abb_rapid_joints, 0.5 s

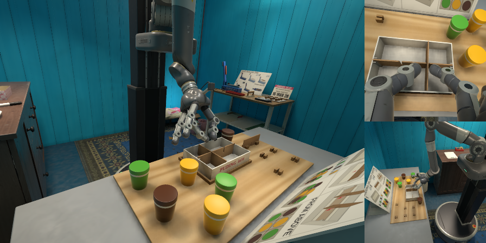R joints 29 64 7 130 152 67 -127, 546 -131 104, 70 -9 -71, -5 -100 8, 14, tips 0 -20 176, 30 119 161, 0 18 178, -30 120 161. Torso joints 924. Base. Camera 880 -559 341, -70 63 -34, 65 76 8
MoveAbsJ [28.7,64.1,7.4,129.9,152.4,66.8,-127.1], vmax, fine, tool0;
g_MoveTo 14.0;
Set_thumb [0.0,-19.6,176.0];
Set_index [30.3,119.4,161.2];
Set_middle [0.0,17.7,178.2];
Set_ring [-30.3,120.2,160.7];
Set_torso [924.1];
Set_base [0.0,0.0,0.0];

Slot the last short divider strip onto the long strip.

MoveAbsJ [29.1,57.3,8.7,129.1,142.4,47.1,-124.9], vmax, fine, tool0;
g_MoveTo 16.1;
Set_thumb [0.0,-20.8,176.2];
Set_index [30.3,124.5,157.4];
Set_middle [0.0,18.6,178.3];
Set_ring [-30.3,124.3,157.2];
Set_torso [923.2];
Set_base [0.1,0.0,0.0];
